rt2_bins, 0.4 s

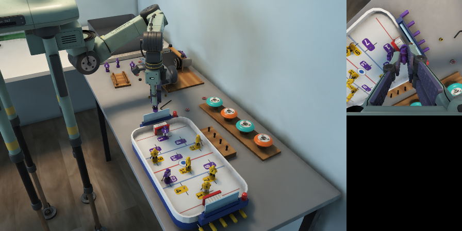R 428 -310 952, 0 0 -100, 56 83 0, 12. Base. Camera 52 -1257 1608, 35 73 -59, 90 -43 0

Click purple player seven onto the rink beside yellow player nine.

0 103 63 106 128 128 114 255 128 128 128
